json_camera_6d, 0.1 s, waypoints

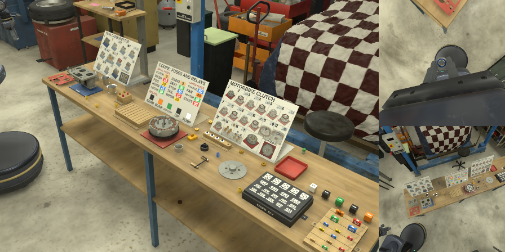R -1174 -600 2395, 15 81 57, 20 54 -82, 25. Base. Camera 1099, 0 -84 -55
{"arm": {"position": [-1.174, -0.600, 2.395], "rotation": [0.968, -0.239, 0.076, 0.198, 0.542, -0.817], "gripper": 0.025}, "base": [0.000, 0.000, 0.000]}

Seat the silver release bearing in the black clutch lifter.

{"arm": {"position": [-1.174, -0.600, 2.395], "rotation": [0.968, -0.239, 0.078, 0.200, 0.545, -0.814], "gripper": 0.000}, "base": [0.010, -0.080, 0.186]}
